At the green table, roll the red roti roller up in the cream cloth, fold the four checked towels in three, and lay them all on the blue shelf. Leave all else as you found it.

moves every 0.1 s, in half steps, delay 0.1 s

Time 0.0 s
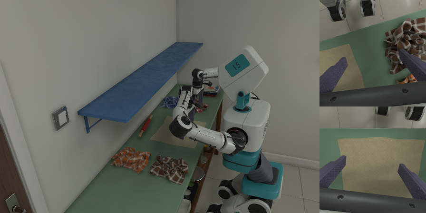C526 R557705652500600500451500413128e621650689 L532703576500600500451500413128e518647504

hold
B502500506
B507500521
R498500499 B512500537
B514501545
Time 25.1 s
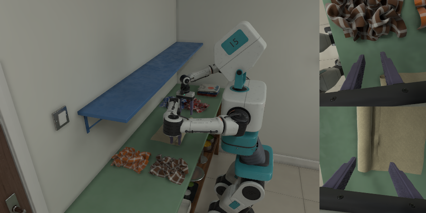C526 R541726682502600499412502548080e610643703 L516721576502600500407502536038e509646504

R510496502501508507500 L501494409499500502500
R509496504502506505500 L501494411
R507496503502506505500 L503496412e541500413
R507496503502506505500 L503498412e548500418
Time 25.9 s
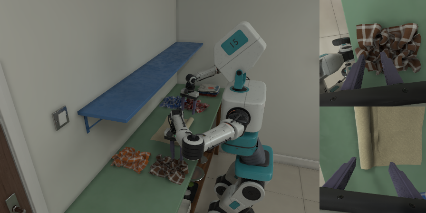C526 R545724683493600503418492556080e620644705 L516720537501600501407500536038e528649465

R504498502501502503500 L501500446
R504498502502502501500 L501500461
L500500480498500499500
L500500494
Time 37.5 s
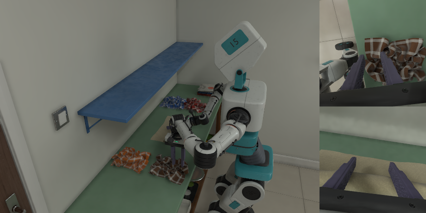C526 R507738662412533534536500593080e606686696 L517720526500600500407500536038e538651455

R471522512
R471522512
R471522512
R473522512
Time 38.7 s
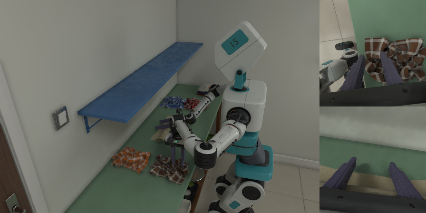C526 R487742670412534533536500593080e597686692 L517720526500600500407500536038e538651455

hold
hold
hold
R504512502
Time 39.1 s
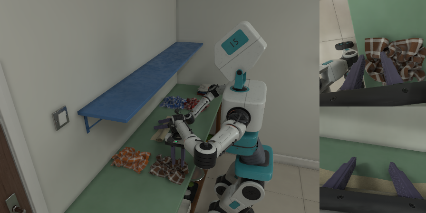C526 R485742671412535533536500593080e596686691 L517720526500600500407500536038e538651455

hold
hold
R504500502502502501500
R506488500
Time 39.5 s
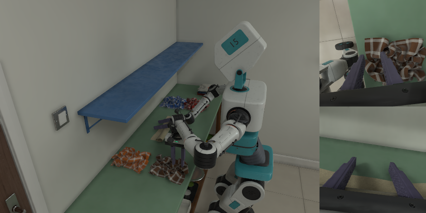C526 R485743671412535533536500593080e596686691 L517720526500600500407500536038e538651454

R510476498
R518468494503500503500
R531470489
R543474486
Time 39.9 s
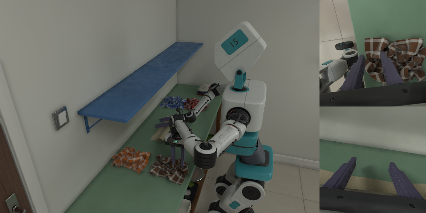C526 R488738670412534534536499593080e597684693 L517720526500600500407500536038e538651454

R551478482
R553484481
R546492483
R537500485
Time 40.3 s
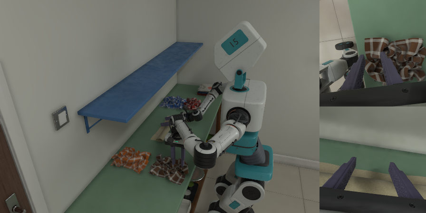C526 R499733666412534534536499593080e603683696 L517720526500600500407500536038e538651454

R525508491
R518512494e502500501
R510508498
R501502498
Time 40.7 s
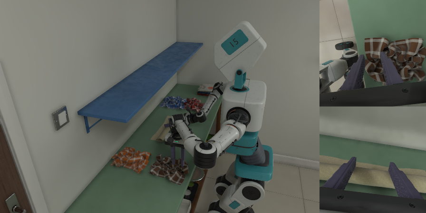C526 R505735664412533534536499593080e606684696 L517720526500600500407500536038e538651454

hold
hold
hold
R503504499498500499500
R503508499496500498500
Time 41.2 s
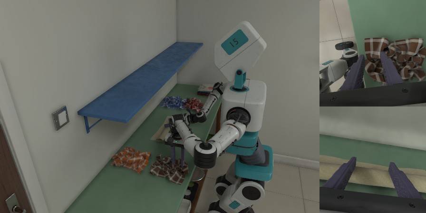C526 R505735664412533534536499593080e605684696 L517720526500600500407500536038e538651454

R503508499
R503512499
R498514499
R490516502
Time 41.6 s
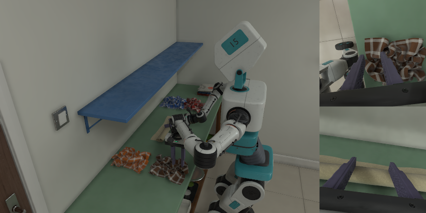C526 R505735664412533534536500593080e606684696 L517720526500600500407500536038e538651454

R482518506
R477518508
R475520509
R475522509
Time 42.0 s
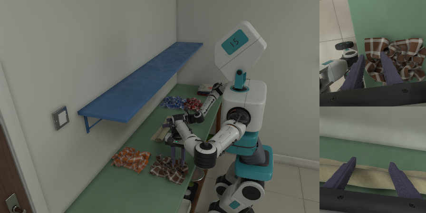C526 R500736666412533534536500593080e604684696 L517720526500600500407500536038e538651455

R475522509
R476520510
R475522509
R474524511
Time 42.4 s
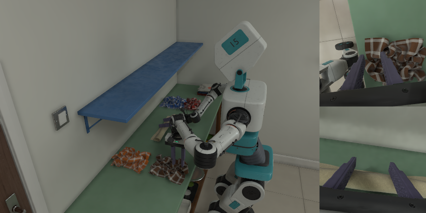C526 R494737668412533534536500593080e601684694 L517720526500600500407500536038e538651454

R474524511
R474524511
R474524511
R475522509
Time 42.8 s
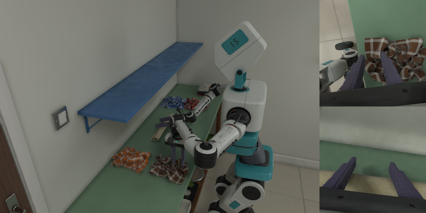C526 R487738670412533534536500593080e598685693 L517720526500600500407500536038e538651454

R476522510
R474522511
R474522511
R476520510
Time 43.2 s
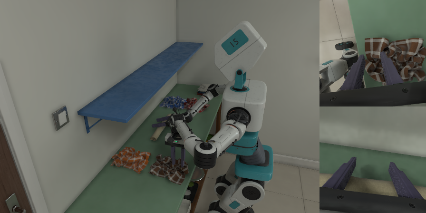C526 R481739673412534534536500593080e595685691 L517720526500600500407500536038e538651455

R482518507
R487518505
R492516503
hold
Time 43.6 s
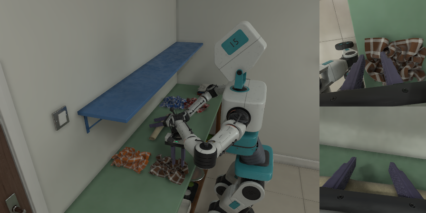C526 R476740675412534534536500593080e592685689 L517720526500600500407500536038e538651455

hold
hold
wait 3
R500488500
R497464501502500501490
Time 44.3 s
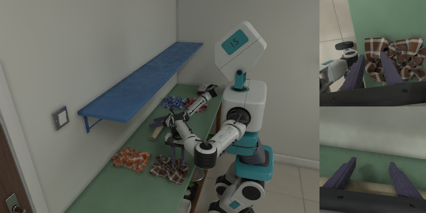C526 R476740675413535534536500593080e592685689 L517720526500600500407500536038e538651454

R497450503501502503490
R501456503497504501481
R506466500492508499500
R512470498486512498500
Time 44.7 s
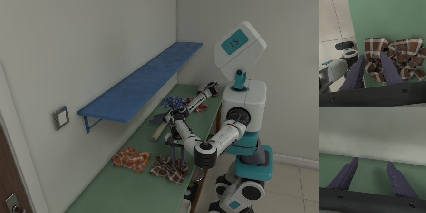C526 R476731675413535535538502592070e592681691 L517720526500600500407500536038e538651454

R517474496482516497500
R521480496478520495500
R524484495476522494500
R526488494474524494500
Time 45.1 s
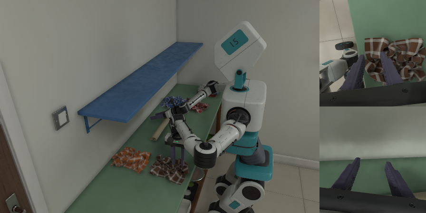C526 R481726674419543540550514586061e592679692 L517720526500600500407500536038e538651454

R525490493472526495500
R522494494472526495500
R521498496474524494500
R519502497476522494500
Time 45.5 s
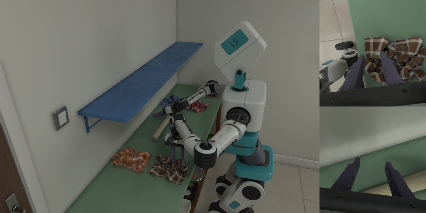C526 R486724673429555544565528570061e590678691 L517720526500600500407500536038e538651455

R517504496476520494500e491494496
R515506495478520495500
R512502497478520495500
R512504497478520495500
